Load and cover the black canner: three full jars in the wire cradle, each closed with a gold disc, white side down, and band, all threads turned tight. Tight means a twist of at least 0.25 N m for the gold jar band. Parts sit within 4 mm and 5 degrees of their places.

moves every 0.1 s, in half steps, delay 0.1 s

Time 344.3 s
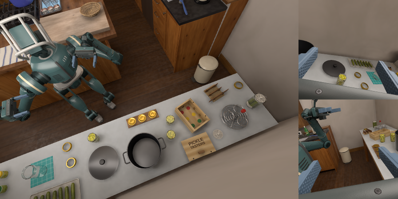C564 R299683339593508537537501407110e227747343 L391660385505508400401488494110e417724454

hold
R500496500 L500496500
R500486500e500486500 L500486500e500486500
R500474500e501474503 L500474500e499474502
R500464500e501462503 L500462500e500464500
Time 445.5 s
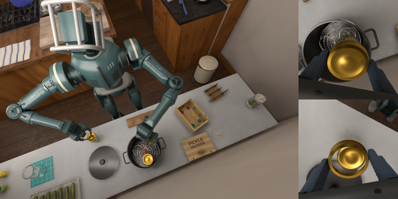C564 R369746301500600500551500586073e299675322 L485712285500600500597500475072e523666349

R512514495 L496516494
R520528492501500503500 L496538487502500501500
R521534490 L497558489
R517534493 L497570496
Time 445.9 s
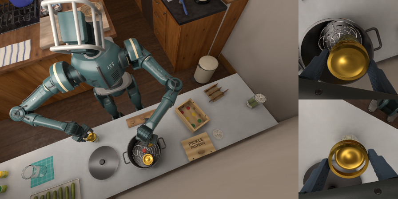C564 R373752299499600500551500586073e303680319 L484722283500600501597500475072e521670348

R508528497 L500572500
R502522501 L499574502
R500520500 L500572500
R500518500500506500500 L500570500e491540504
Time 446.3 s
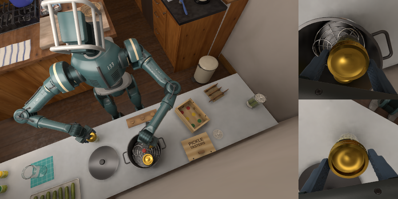C564 R374756299499600500551500586072e304682318 L484737283500600501597500474072e520677349

R500510500500544500500 L500562500
R497510501500586500500 L498556499
R498510499500604500500 L498548499
R497508501500606500500 L498540499
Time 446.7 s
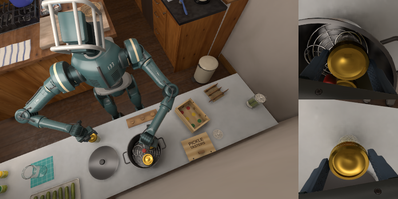C564 R374757299500600500587500549072e304684319 L484751284500600501597500474072e517684349

R496508500499606502500 L498530499
R496508503502608501500 L500522500500500500517
R496508503502608501500 L500512500
R496508503502608501500
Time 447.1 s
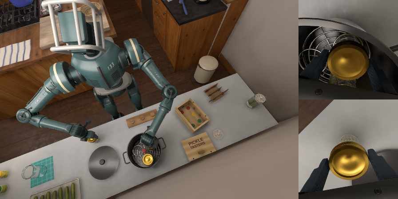C564 R375757299501600499596499471072e304686320 L484756284500600501597500475081e516687349

R496508503502608501500
R500508504502606501500e502506501
R498508504502606501500
R500508504503606499500
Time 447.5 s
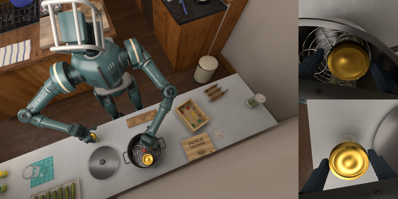C564 R374757298500600499546499411072e304687321 L484756284500600501597500474089e516687349

R500508504503608499500
R500508504503608499500
R500508504501606498500
R500508504500606500500
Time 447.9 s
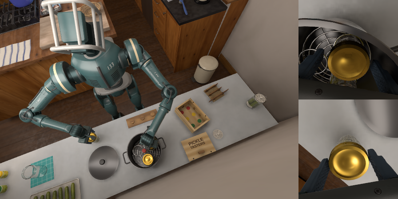C564 R374757298501600499467499405072e304689322 L484756284500600501597500474089e516687349

R500508504503606499500
R500508504503606499500
R501508503500606500500
R501508503500608500500
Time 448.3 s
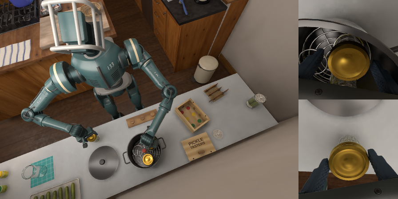C564 R374757298500600499410499457072e304692324 L484756284500600501597500474089e516687349

R501508503501608498500
R501508503501606498500
R504508502501606498500
R502508501498606499500
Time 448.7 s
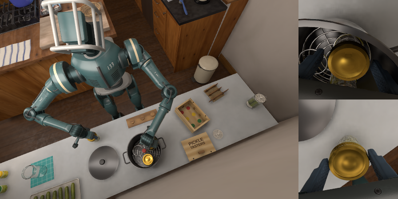C564 R374758299500600500406500535072e305695326 L484756284500600501597500474089e516687349

R500506500497608501500
R500506500500608500500e503516511
R500506500500606500500
R498506499500598500500
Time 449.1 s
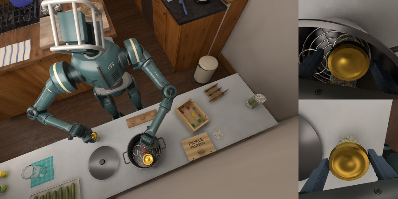C564 R374758299500600500461500592072e305699329 L484756284500600501597500474089e516687349

R498506499500562500500
R498504499500524500500
hold
hold
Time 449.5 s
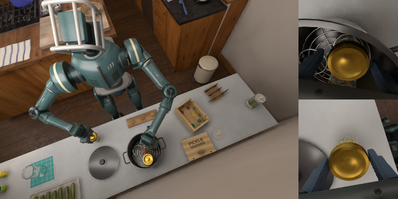C564 R374758299500600500487500599072e306700330 L484756284500600501597500474089e516687349

L498476499
L500452500
L501434498
L500430500502498501500
